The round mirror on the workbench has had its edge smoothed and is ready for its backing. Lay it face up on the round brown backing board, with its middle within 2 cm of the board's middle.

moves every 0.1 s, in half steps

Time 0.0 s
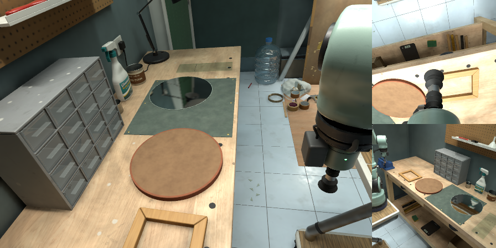C537 R543575307500600500481500402040e606474354

R503498501
R498500511
R492502529
R486506549
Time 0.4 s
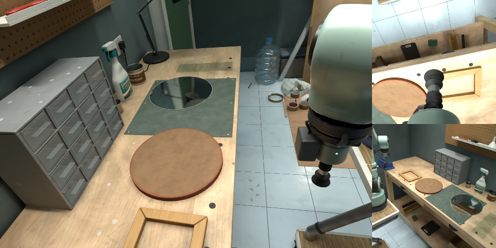C537 R541575311500600500481500402040e606474355

R481510567
R474512581501500502500
R471512592
R470514598
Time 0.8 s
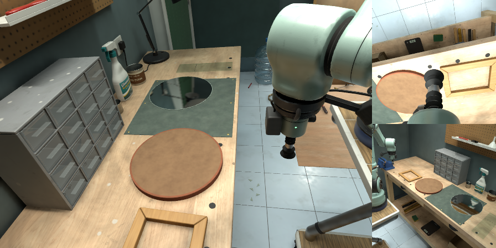C537 R535579330500600500481500402040e605473359

R469514600
R468514602
R469516600
R468514599
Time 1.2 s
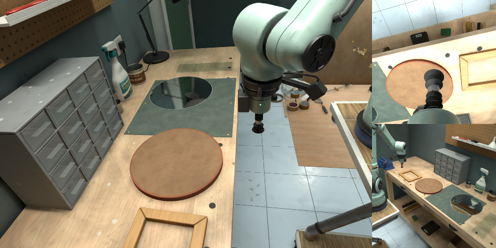C537 R528582353500600500481500402040e601473363

R468514599501500502500
R468514599
R469514600
R468514599
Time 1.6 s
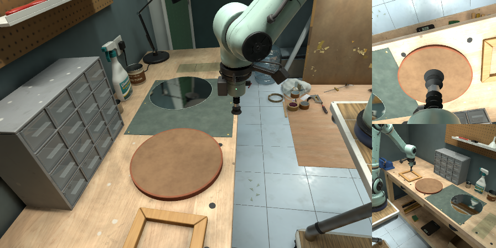C537 R520586375499600500481500402040e593475365

R468514599
R468514599
R468514599
R468514599501500502500
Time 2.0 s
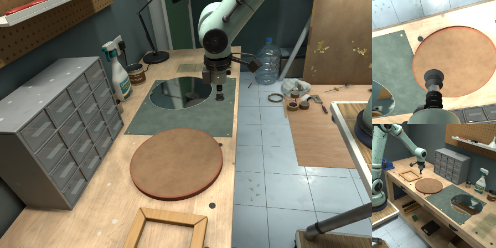C537 R512590397499600500481500402040e581479370

R469514600
R469516600
R470516598503500501500
R469518596
